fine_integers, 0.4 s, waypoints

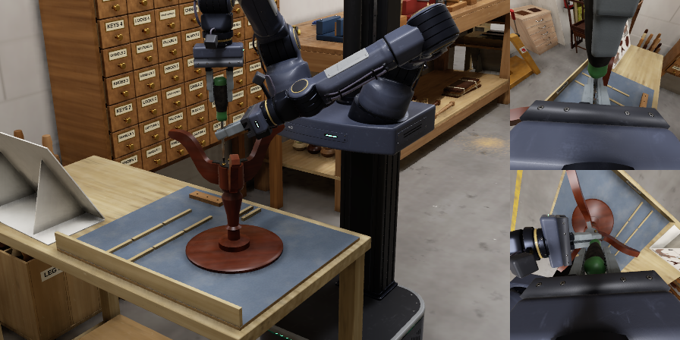R 565 1 420, 0 0 -100, 60 -80 0, 31. L 565 -2 327, 42 -81 -41, -89 -46 0, 5. Base. Camera 1725 1027 848, -72 -58 -37, -62 79 -3
56501,77,41970,29823,9849,13,3104,56503,-245,32717,19281,-11685,12415,504,0,0,0

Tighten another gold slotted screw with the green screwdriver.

56588,72,41895,31409,1381,86,84,56502,-190,32690,19351,-11646,12418,1887,16,13,3
